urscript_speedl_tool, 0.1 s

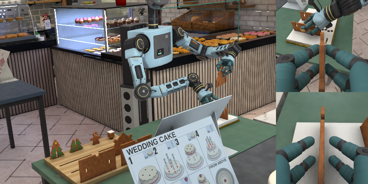R 399 689 1962, 50 64 -59, -76 1 -65, 22, tips 19 -19 131, 19 19 131, -19 19 131, -19 -19 131. L 486 540 2208, -50 53 -68, -80 -1 59, 1, tips 19 9 131, 19 -9 131, -19 -9 131, -19 9 130. Base. Camera 736, -1 28 96, 100 5 0

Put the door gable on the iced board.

speedl(in_tool([0.079, -0.008, -0.141, 0.00, 0.00, 0.00]), a=5) # right
rq_move(200) # right
set_thumb([0.000, 0.000, 0.000]) # right
set_index([0.000, 0.000, 0.000]) # right
set_middle([0.000, 0.000, 0.000]) # right
set_ring([0.000, 0.000, 0.000]) # right
speedl(in_tool([0.000, 0.000, 0.000, 0.00, 0.00, 0.00]), a=5) # left
rq_move(255) # left
set_thumb([0.000, 0.000, 0.000]) # left
set_index([0.000, 0.000, 0.000]) # left
set_middle([0.000, 0.000, 0.000]) # left
set_ring([0.000, 0.000, 0.000]) # left
set_base([0.000, 0.000, 0.00])
